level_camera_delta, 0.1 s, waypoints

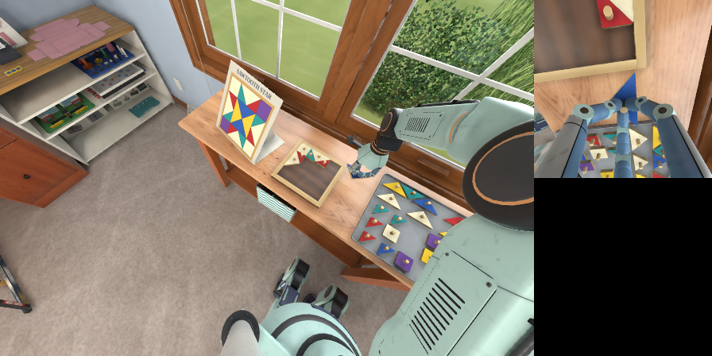R 349 603 324, 1 100 -1, 97 -1 25, 7, tips 0 -10 146, 11 6 146, -10 6 146. Base. Camera 689, 0 90 44, 100 0 0

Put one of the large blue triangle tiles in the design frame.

R395501543500500501493t500507496i491494495m509495495 B500500500
